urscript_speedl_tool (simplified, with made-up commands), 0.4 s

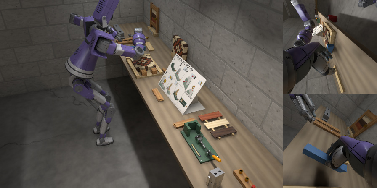R -46 1043 2222, 0 100 0, -5 0 100, 19, tips 15 27 124, 24 61 126, 6 62 125, -10 40 61. L -211 1020 2339, 74 62 26, -33 0 94, 35, tips 15 -22 125, 24 -71 125, 6 -72 125, -10 -40 66. Base. Camera 1966, 0 59 81, 100 0 0

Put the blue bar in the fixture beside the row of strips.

right: speedl(in_tool([-0.072, -0.054, -0.073, 0.01, 0.09, -0.53]), a=5)
right: rq_move(243)
right: set_thumb([0.000, 0.000, 0.000])
right: set_index([0.000, 0.000, 0.000])
right: set_middle([0.000, 0.000, 0.000])
right: set_ring([0.000, 0.001, -0.004])
left: speedl(in_tool([0.000, 0.000, 0.000, 0.00, 0.00, 0.00]), a=5)
left: rq_move(162)
left: set_thumb([0.000, 0.000, 0.000])
left: set_index([0.000, 0.000, 0.000])
left: set_middle([0.000, 0.000, 0.000])
left: set_ring([0.000, 0.000, 0.000])
set_base([0.000, 0.000, 0.000])
